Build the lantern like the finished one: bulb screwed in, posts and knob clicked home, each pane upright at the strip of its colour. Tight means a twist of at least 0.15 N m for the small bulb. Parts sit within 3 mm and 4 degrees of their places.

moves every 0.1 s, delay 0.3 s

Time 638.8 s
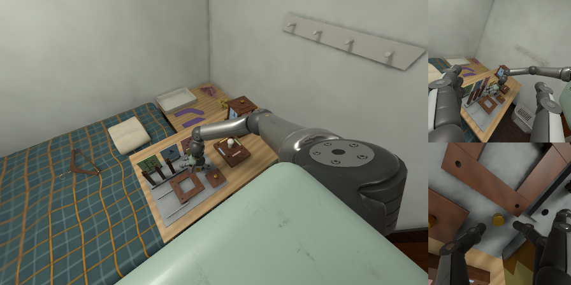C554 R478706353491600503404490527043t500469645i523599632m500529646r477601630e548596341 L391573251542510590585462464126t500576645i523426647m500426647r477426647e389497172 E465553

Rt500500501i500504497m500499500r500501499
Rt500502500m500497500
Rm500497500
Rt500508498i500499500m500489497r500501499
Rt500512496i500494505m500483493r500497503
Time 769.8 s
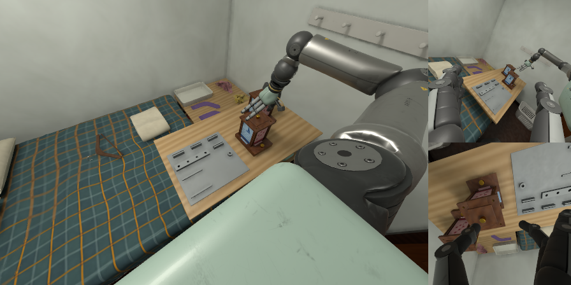C554 R565620387493598519407500463069t500456645i523601631m500543647r477601631e617549320 L391572251542510590585462464126t500576645i523426647m500426647r477426647e389497172 E465553

done
